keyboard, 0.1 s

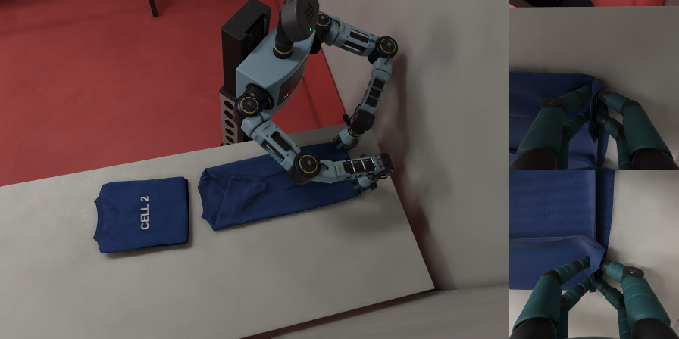R 500 1338 477, -8 100 -2, 97 9 24, 0, tips 18 -10 131, 19 6 131, -19 6 132, -19 -9 131. L 449 1337 659, -8 100 -2, 97 9 24, 0, tips 18 5 131, 19 -9 132, -19 -10 132, -19 6 132. Base. Camera 1362, 5 93 38, 100 -5 0

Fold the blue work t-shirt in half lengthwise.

R> a1 r5 L> a1 r5
